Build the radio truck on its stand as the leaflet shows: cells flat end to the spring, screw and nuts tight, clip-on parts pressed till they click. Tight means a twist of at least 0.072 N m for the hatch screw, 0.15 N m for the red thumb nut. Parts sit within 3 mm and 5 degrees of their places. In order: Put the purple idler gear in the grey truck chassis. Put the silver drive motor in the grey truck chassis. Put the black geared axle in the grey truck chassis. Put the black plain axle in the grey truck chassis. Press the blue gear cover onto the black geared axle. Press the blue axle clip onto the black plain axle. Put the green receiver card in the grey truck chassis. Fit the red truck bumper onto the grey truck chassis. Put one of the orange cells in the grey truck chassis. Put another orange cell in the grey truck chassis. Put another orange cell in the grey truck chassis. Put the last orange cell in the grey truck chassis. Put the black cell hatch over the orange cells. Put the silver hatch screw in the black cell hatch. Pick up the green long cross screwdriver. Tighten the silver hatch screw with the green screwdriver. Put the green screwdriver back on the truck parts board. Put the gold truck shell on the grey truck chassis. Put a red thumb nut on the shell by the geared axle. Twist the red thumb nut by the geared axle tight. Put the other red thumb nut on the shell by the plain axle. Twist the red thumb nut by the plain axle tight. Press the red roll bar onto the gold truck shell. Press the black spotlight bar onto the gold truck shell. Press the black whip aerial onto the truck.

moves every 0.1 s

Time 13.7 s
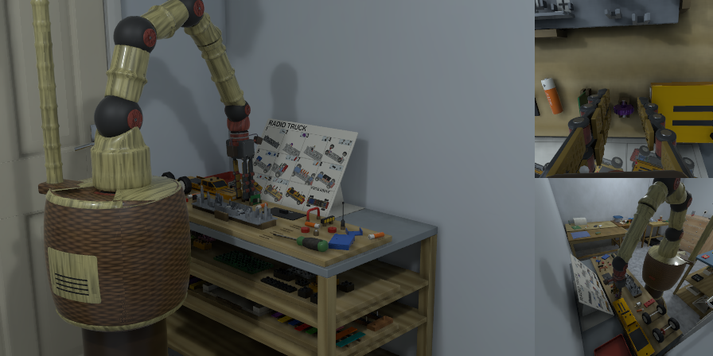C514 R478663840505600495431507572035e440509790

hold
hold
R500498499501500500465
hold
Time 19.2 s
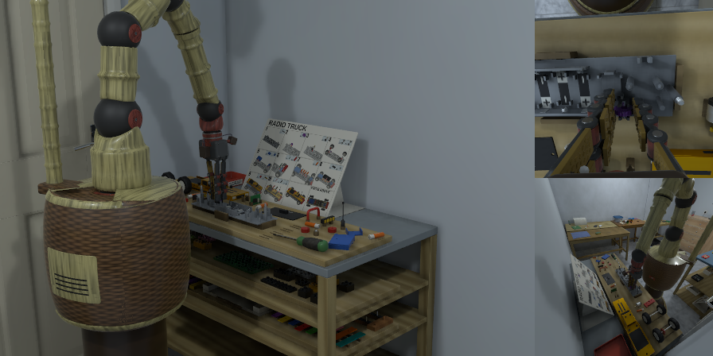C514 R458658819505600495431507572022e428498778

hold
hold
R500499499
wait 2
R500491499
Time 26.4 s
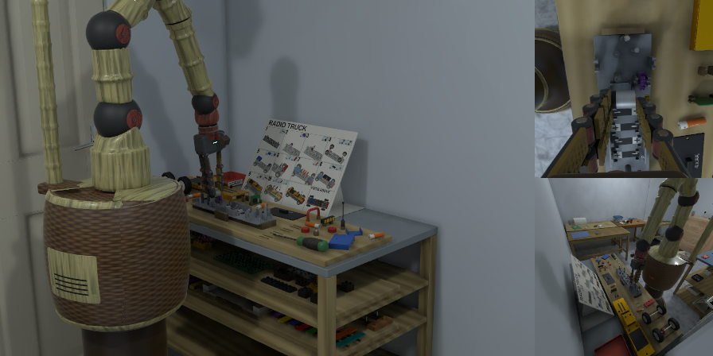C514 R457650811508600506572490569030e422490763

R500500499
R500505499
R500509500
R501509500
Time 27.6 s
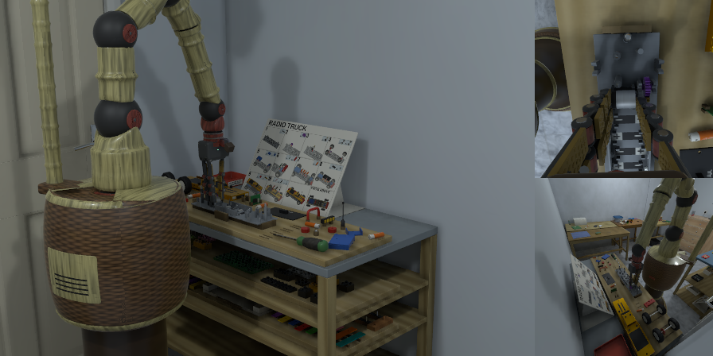C514 R457656811501600500572499570030e428495770

hold
hold
R500500499499500500510
R500500499499500500504
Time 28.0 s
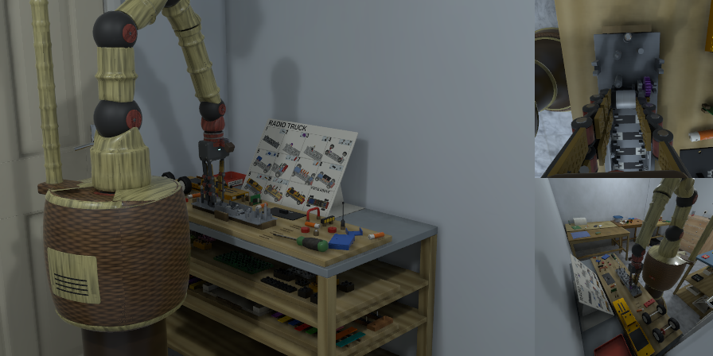C514 R457656811501600499572500570030e428495771

R500500499500500500500
hold
hold
R500499499
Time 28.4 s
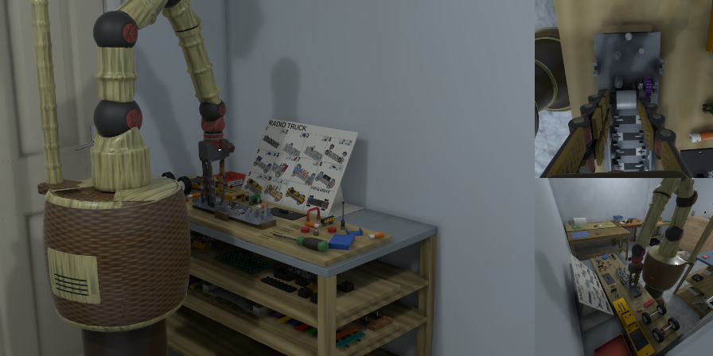C514 R457657811501600500572500570034e428495771

hold
hold
hold
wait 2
R500491499
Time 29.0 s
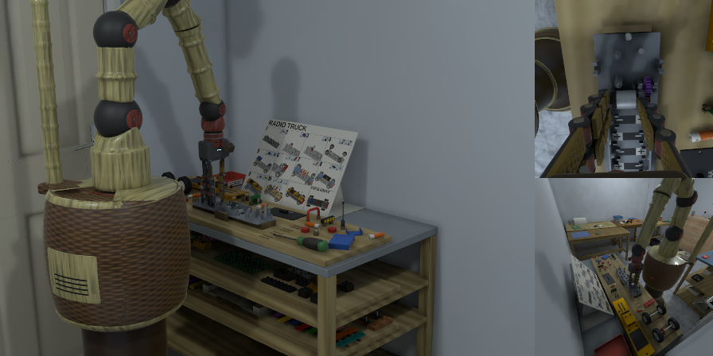C514 R457656811501600500572500570034e428495771

R499482500500501500500
R493474505500505500500
R483473510500510500540
R472479521500518500540
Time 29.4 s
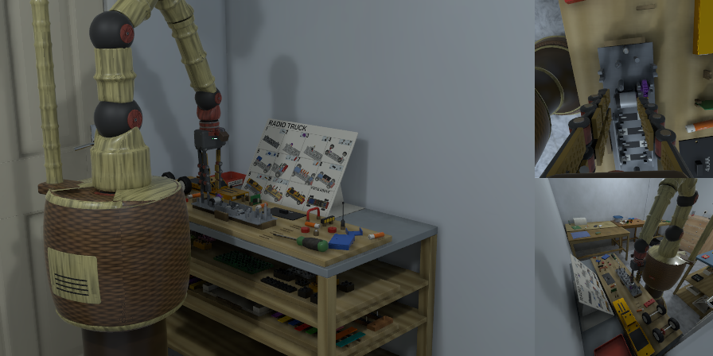C514 R453647814501600500578499562034e423490766

R463488528500524500540
R458495532500528501540
R456498533501528501540
R456499532501528501540
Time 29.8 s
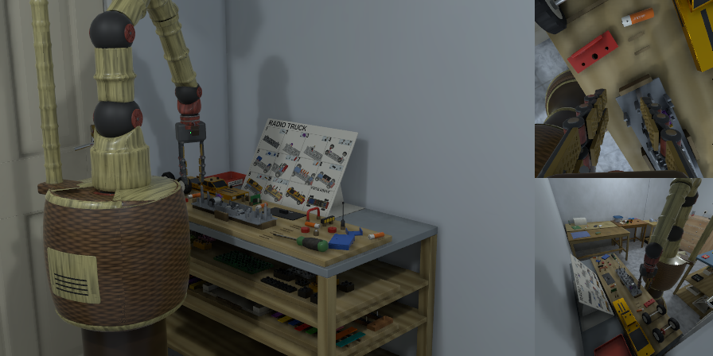C514 R436645828501600499596499528046e415490771

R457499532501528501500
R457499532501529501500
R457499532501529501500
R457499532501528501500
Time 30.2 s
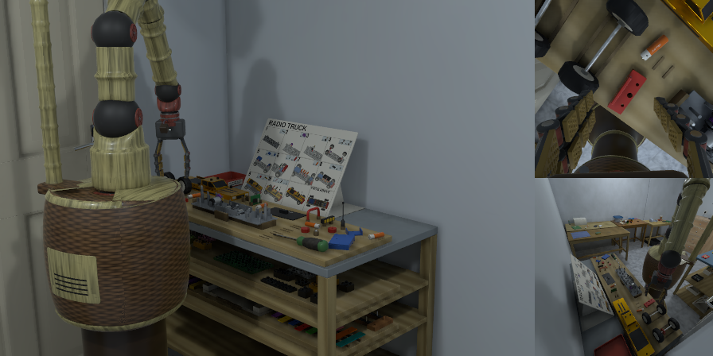C514 R418645841502600499599498487076e408492778

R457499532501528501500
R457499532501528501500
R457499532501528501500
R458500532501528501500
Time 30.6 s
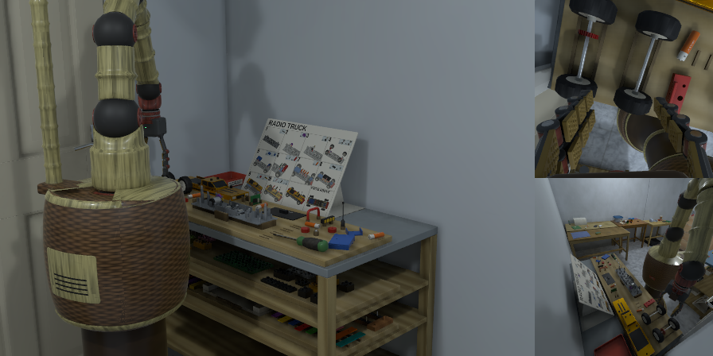C514 R400645855502600499586498449076e400495786

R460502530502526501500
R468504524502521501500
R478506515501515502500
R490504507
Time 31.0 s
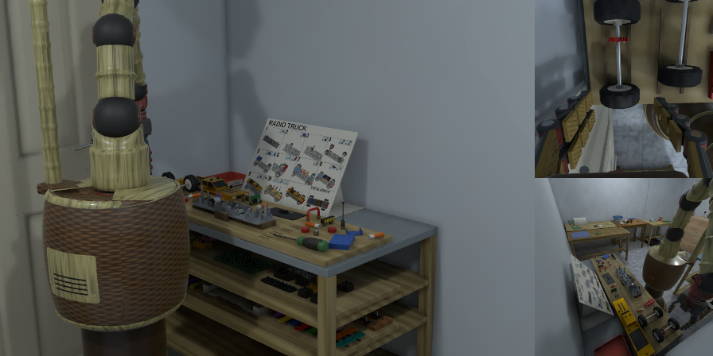C514 R388647864501600499569499428076e393500793

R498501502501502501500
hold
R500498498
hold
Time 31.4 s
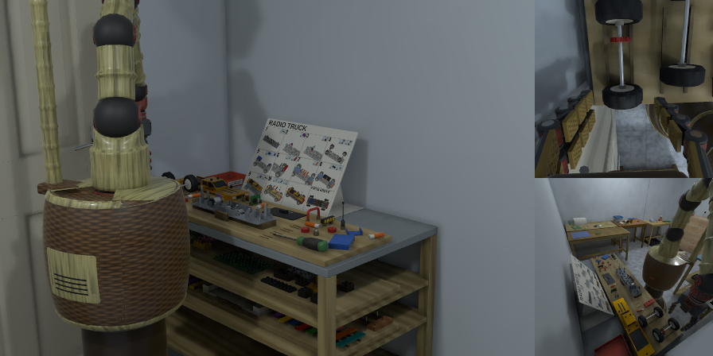C514 R388647865500600500569500428076e393500793

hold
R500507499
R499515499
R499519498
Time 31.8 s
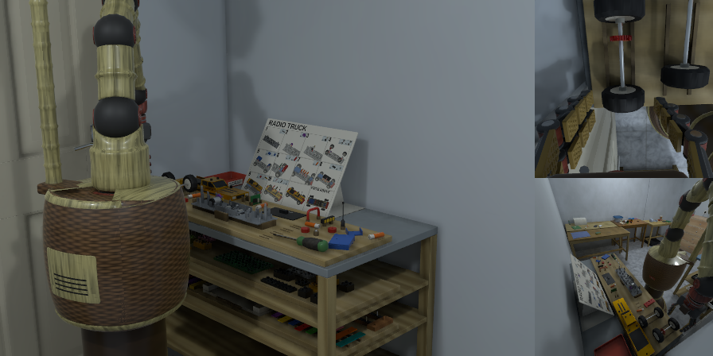C514 R387651865500600500569500428076e393502795

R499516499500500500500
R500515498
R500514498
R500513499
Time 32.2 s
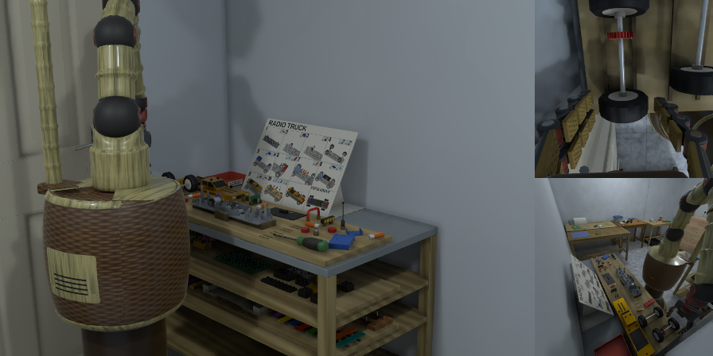C514 R387659865500600500569499428076e392506799

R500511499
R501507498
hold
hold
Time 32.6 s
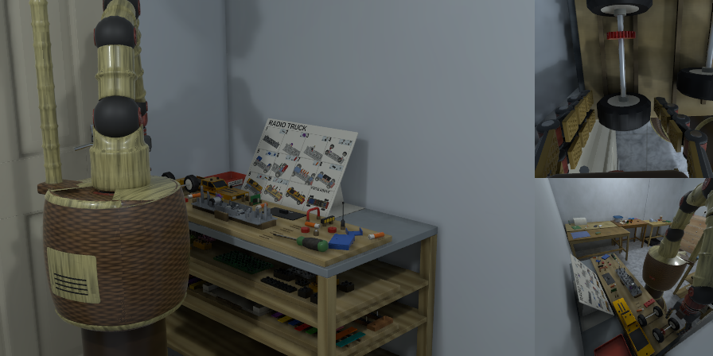C514 R387662865500600500569499428076e392509801

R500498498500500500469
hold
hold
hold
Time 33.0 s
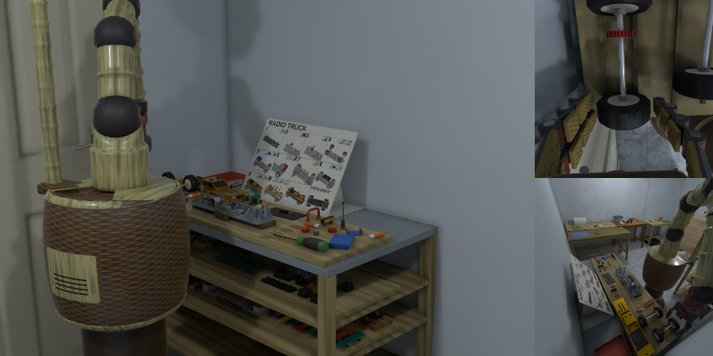C514 R387662865500600500569499428074e392509801

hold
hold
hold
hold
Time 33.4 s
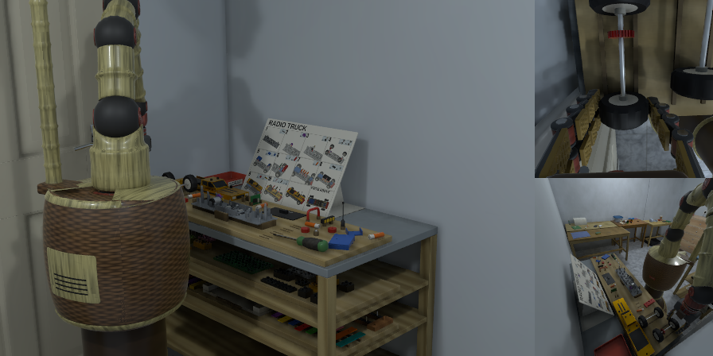C514 R387662865500600500569499428056e392509801

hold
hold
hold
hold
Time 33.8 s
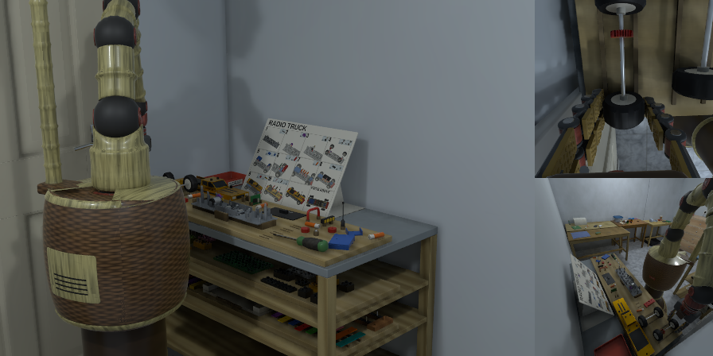C514 R387662865500600500569500428048e392508801

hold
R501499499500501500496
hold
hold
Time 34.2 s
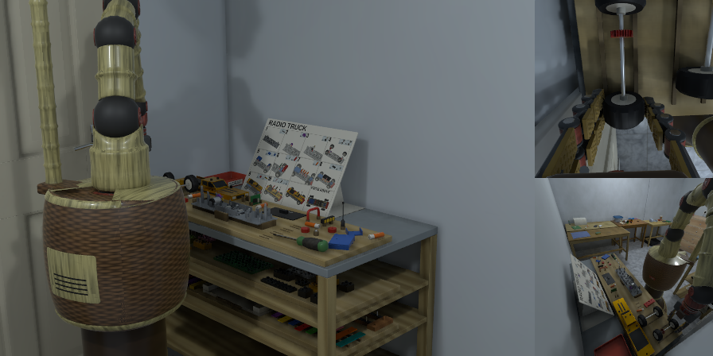C514 R387662865500600500569500427048e392509801

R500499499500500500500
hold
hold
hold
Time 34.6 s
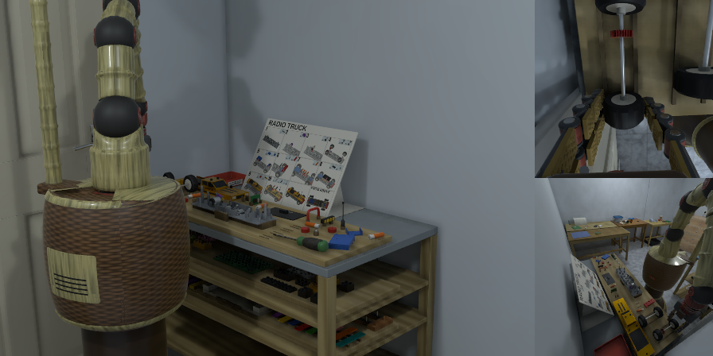C514 R387662865500600500569499427048e392509801

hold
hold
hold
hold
